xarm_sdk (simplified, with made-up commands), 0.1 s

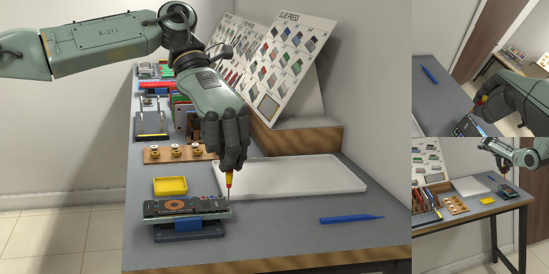R 625 -238 133, 4 -11 -99, -9 -99 11, 1, tips 22 45 148, 31 67 151, 8 62 149, -14 51 70. Base. Camera 245 -787 425, 49 80 -35, 85 -52 0
arm.set_servo_cartesian([624.9, -238.0, 132.8, 173.9, -2.9, -4.8])
arm.set_gripper_position(6)
arm.move_thumb(21.8, 44.5, 148.4)
arm.move_index(30.9, 66.8, 150.7)
arm.move_middle(7.9, 62.0, 149.1)
arm.move_ring(-13.7, 51.0, 69.6)
base.move(0.0, 0.0, 0.0)

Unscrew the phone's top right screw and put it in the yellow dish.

arm.set_servo_cartesian([621.7, -238.5, 130.8, 173.6, -3.4, 13.8])
arm.set_gripper_position(0)
arm.move_thumb(22.3, 50.4, 146.6)
arm.move_index(29.9, 61.5, 148.9)
arm.move_middle(8.1, 62.1, 149.3)
arm.move_ring(-13.7, 51.0, 69.5)
base.move(-0.1, 0.1, 0.0)
